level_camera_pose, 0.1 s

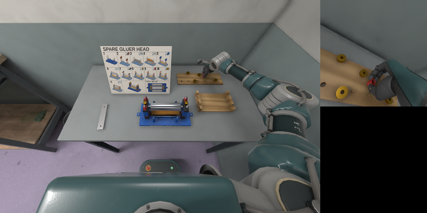R 320 556 586, 0 100 0, 23 0 97, 8, tips 15 37 123, 24 60 125, 6 60 124, -10 40 59, -21 40 54. Base. Head 0 60. Camera 602, 0 86 50, 100 0 0
R580639397500600500523500597008t500500500i500500500m500500500r500500500l500500500 B500500500 E500500

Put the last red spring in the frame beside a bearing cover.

R578633393500600500511500599000t502514495i499493497m500493497r500501499l500500498
